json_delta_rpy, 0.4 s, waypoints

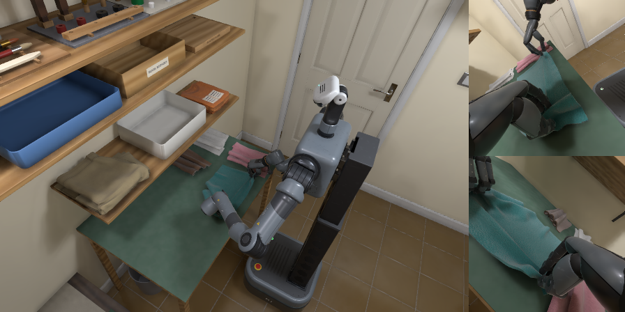R 368 -113 47, 5 0 -100, 99 15 5, 2, tips 18 30 123, 24 48 124, 6 48 125, -13 47 121. L 402 198 29, 0 -4 -100, -14 99 -4, 25, tips 17 -33 123, 26 -72 125, 6 -76 124, -15 -73 121. Base. Camera -8 998 1365, 29 -64 -71, -88 -47 7

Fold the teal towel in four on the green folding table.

{"right": {"position": {"x": -0.1, "y": -0.3, "z": -0.1}, "grip": 0.00, "thumb": {"thumb_x": 3.1, "thumb_y": 31.6, "thumb_z": -13.0}, "index": {"index_x": -1.1, "index_y": -19.1, "index_z": -10.2}, "middle": {"middle_x": 0.0, "middle_y": -11.0, "middle_z": -6.1}, "ring": {"ring_x": -0.4, "ring_y": -0.1, "ring_z": 0.0}}, "left": {"position": {"x": -0.2, "y": -0.9, "z": -0.1}, "grip": 0.52, "thumb": {"thumb_x": -0.8, "thumb_y": 19.7, "thumb_z": 0.7}, "index": {"index_x": 0.8, "index_y": -7.6, "index_z": -0.1}, "middle": {"middle_x": 0.0, "middle_y": -4.0, "middle_z": 0.3}, "ring": {"ring_x": -1.0, "ring_y": -6.5, "ring_z": 0.1}}}
